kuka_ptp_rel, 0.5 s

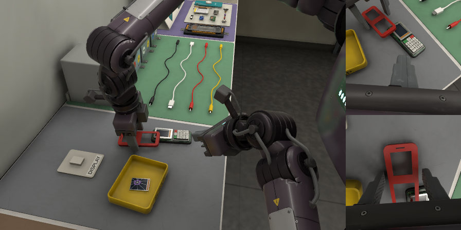R joints 99 34 -122 89 -73 8 147, 485 -243 22, -11 -14 -98, -6 -99 14, 59. L joints 29 14 -88 119 22 -70 28, 325 -187 86, 53 -55 -64, -72 -69 0, 0. Torso joints 696. Base. Camera 376 280 544, 2 -76 -65, -100 -4 1

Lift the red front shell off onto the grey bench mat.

R: PTP_REL {A1 0.20, A2 -0.03, A3 0.26, A4 -0.31, A5 -0.38, A6 0.54, A7 -0.37}
R: GRIP(37.6)
L: GRIP(0.3)
